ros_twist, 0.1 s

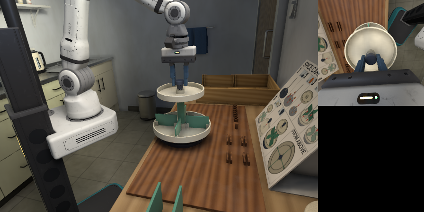R 281 -387 232, 0 1 -100, -51 86 1, 32. Base. Camera -226 -860 428, 60 71 -38, 74 -67 -8

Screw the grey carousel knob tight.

twist: {linear: {x: 0.000, y: 0.000, z: 0.000}, angular: {x: -0.01, y: 0.02, z: -2.08}}
gripper: {position: 0.001}
cmd_vel: {linear: {x: 0.000, y: 0.000}, angular: {z: 0.00}}
